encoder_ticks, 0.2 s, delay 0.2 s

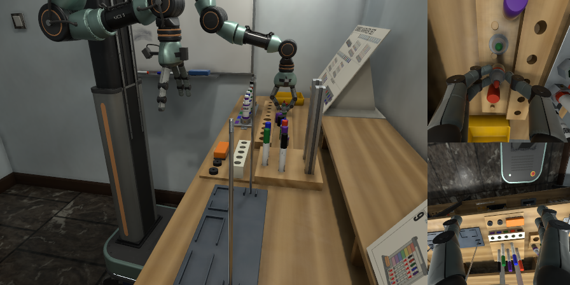R joints -32 2 135 1 -103 -89, 243 -241 997, 0 0 -100, 0 100 0, 126, tips 0 -75 146, 12 74 147, -12 74 147. L joints 19 3 57 3 -76 3, 501 260 844, 0 0 -100, -100 -8 0, 20, tips 0 18 146, 12 -19 147, -12 -18 147. Torso joints 930. Base. Camera 582 -932 1201, -29 87 -41, 95 31 -2
1689,2067,3578,2064,877,1038,126,0,-75,146,12,74,147,-12,74,147,2263,2077,2694,2077,1186,2087,20,0,18,146,12,-19,147,-12,-18,147,930,0,0,2048

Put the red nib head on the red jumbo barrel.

1687,2066,3579,2063,877,1037,126,0,-75,146,12,74,147,-12,74,147,2203,2089,2857,2089,1083,2272,5,0,11,144,12,-12,145,-12,-14,145,930,0,0,2048
